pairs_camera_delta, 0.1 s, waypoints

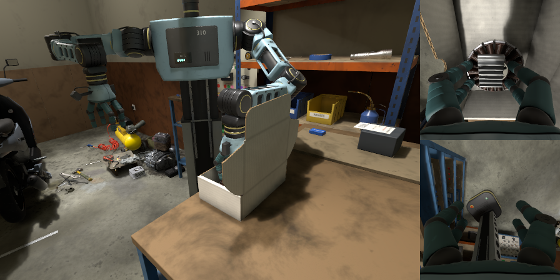R -347 -55 768, 6 92 39, -86 -14 49, 87, tips 19 -52 131, 19 52 132, -19 51 131, -19 -51 131. L 74 108 651, 5 92 39, 72 23 -65, 57, tips 18 36 131, 19 -36 131, -19 -37 131, -19 36 131. Base. Camera 1257, -6 -92 -39

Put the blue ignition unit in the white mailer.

R: position x=+1 y=+0 z=+0 rotation rx=+0.0 ry=-0.5 rz=+0.0 grip=-1 thumb thumb_x=+0 thumb_y=+0 thumb_z=+0 index index_x=+0 index_y=+0 index_z=+0 middle middle_x=+0 middle_y=+0 middle_z=+0 ring ring_x=+0 ring_y=+0 ring_z=+0 | L: position x=-1 y=-29 z=-9 grip=+1 thumb thumb_x=+0 thumb_y=+0 thumb_z=+0 index index_x=+0 index_y=-1 index_z=+0 middle middle_x=+0 middle_y=+0 middle_z=+0 ring ring_x=+0 ring_y=+1 ring_z=+0 | base forward=+0 left=+1 turn_left=+0.0
